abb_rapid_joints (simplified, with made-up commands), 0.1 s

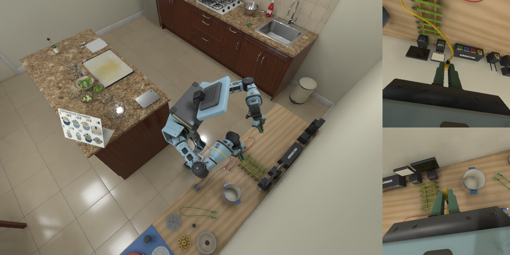R joints 116 30 -74 108 -117 106 83, 543 -139 358, 59 -15 -79, -25 -97 0, 11. L joints 127 42 -89 105 -101 77 -128, 568 161 356, 56 -14 -81, 25 97 0, 11. Torso joints 466. Base. Camera 533 -755 1643, -30 43 -85, 84 55 -2
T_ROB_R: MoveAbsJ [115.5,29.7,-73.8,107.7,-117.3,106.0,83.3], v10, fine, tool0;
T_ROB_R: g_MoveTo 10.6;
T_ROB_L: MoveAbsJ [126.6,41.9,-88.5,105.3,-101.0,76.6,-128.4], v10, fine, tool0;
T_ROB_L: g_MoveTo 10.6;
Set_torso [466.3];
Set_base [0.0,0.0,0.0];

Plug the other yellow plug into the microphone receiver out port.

T_ROB_R: MoveAbsJ [115.5,29.6,-73.9,107.6,-117.3,106.0,83.3], v200, fine, tool0;
T_ROB_R: g_MoveTo 0.0;
T_ROB_L: MoveAbsJ [126.6,41.9,-88.5,105.2,-100.9,76.5,-128.4], v200, fine, tool0;
T_ROB_L: g_MoveTo 0.0;
Set_base [11.3,36.1,0.0];
